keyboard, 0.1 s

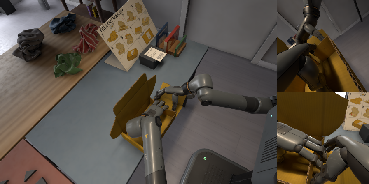R 62 750 405, -39 83 -39, -75 -5 66, 89, tips 17 -6 123, 28 99 125, 6 100 125, -17 100 121. L 28 776 346, 11 98 17, -53 20 -82, 96, tips 15 35 110, 31 -119 115, 6 -120 116, -19 -120 113. Base. Camera 794, -8 83 55, 100 10 0

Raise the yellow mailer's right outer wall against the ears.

R> d12 r10 w15 q1 z7 thumb 0 -6 -3 index 1 8 -3 middle 0 5 -1 ring -1 5 -1 L> f1
